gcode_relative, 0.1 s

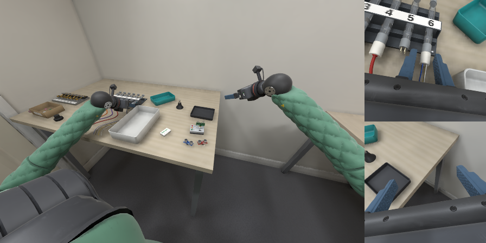R 808 71 147, 55 66 -51, 81 -57 14, 110. L 584 653 34, 80 16 -58, 20 -98 0, 31. Camera 135 44 427, 70 37 -61, 46 -89 0

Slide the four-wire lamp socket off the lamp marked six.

T2 G91 G1 X0.0 Y0.0 Z0.0 A0.1 B-0.2 C0.0 S0.4
